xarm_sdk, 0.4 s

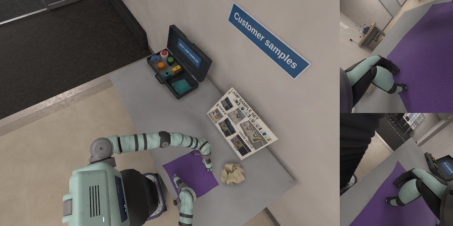R 366 3 13, 0 2 -100, -17 99 1, 38, tips 13 14 105, 18 64 106, 3 65 106. L 588 42 13, 0 -1 -100, -16 99 -1, 36, tips 13 -15 105, 18 -63 105, 4 -64 105. Base. Camera 322 -53 1207, 11 42 -90, 96 -30 -2
right.set_servo_cartesian([366.1, 3.1, 13.2, 179.2, 0.3, -170.4])
right.set_gripper_position(397)
right.move_thumb(12.9, 14.3, 104.9)
right.move_index(17.8, 64.4, 105.7)
right.move_middle(3.4, 64.5, 105.7)
left.set_servo_cartesian([588.4, 41.6, 13.5, -179.2, -0.1, -170.6])
left.set_gripper_position(381)
left.move_thumb(12.6, -14.8, 104.6)
left.move_index(17.6, -63.2, 105.4)
left.move_middle(3.7, -63.8, 105.3)
base.move(0.0, 0.0, 0.0)

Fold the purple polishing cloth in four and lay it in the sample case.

right.set_servo_cartesian([366.0, 3.1, 11.1, 179.1, 0.2, -170.5])
right.set_gripper_position(385)
right.move_thumb(12.9, 15.3, 103.9)
right.move_index(17.9, 64.2, 105.7)
right.move_middle(3.4, 64.4, 105.7)
left.set_servo_cartesian([588.5, 41.6, 10.7, -179.2, -0.1, -170.6])
left.set_gripper_position(382)
left.move_thumb(12.7, -14.3, 104.6)
left.move_index(17.6, -63.5, 105.4)
left.move_middle(3.6, -63.2, 105.3)
base.move(0.0, -0.1, 0.0)
